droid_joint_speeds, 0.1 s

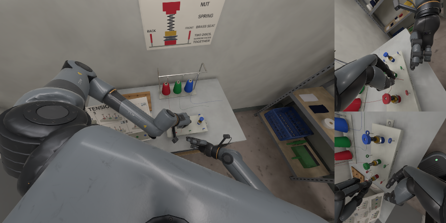R joints -14 49 -42 122 77 -36 91, 300 -31 104, -10 100 3, 32 6 -94, 5, tips 17 32 124, 25 62 125, 6 44 75, -13 40 66. L joints 49 56 -104 129 -3 -54 76, 357 34 121, 4 8 -100, -75 66 2, 0, tips 16 -42 123, 24 -51 125, 6 -44 69, -13 -41 61. Torso joints 856. Base. Head 22 62. Camera 110 24 742, 44 17 -88, 37 -93 0

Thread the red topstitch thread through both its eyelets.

[-0.14, -0.25, -0.08, 0.04, -0.82, -0.19, 1.13, 0.95, 0.000, 0.000, 0.000, 0.000, 0.000, 0.000, 0.000, 0.000, 0.000, 0.000, 0.000, 0.000, 0.35, -0.28, -0.16, 0.00, 0.42, -0.40, -0.56, 1.00, 0.000, 0.000, 0.000, 0.000, 0.000, 0.000, 0.000, 0.000, 0.000, 0.000, 0.000, 0.000, 0.000, 0.000, 0.000, 0.00, 0.00, 0.00]
